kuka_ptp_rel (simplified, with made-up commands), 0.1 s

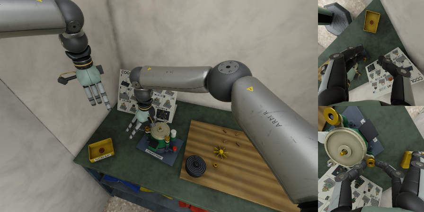R joints 94 -5 -111 64 -72 13 41, 572 55 1030, -1 1 -100, -48 88 1, 17, tips 0 -18 145, 23 95 136, 0 16 146, -23 96 135. L joints 126 31 -126 88 -76 30 -10, 588 251 1225, 0 0 -100, 87 49 0, 35, tips 0 27 145, 23 -26 146, 0 -26 146, -23 -103 129. Torso joints 892. Base. Head -1 45. Camera 138 1 1621, 70 -1 -71, -2 -100 0

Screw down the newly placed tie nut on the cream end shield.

R: PTP_REL {A1 -0.10, A2 -0.19, A3 -0.10, A4 -0.26, A5 -0.09, A6 -0.11, A7 10.85}
R: GRIP(2.2)
R: SET_index({index_x 0.0, index_y 0.6, index_z -1.0})
L: PTP_REL {A1 -0.09, A2 0.03, A3 -0.02, A4 0.02, A5 0.09, A6 -0.08, A7 0.03}
SET_torso({t1 0.9})
